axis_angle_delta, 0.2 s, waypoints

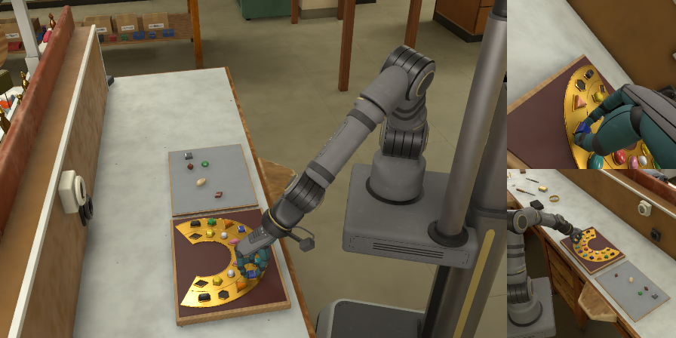R 350 390 28, 3 -1 -100, 92 39 2, 5, tips 13 26 104, 13 51 106, 5 37 55. Base. Camera 154 1106 808, 20 -79 -57, -97 -23 -3

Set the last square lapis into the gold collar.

position: 0.0 0.0 0.1; gripper: 0.8; thumb: 0.0 -0.2 0.0; index: 0.0 0.2 0.0; middle: 0.0 0.0 0.0
base: 0.0 0.0 0.0
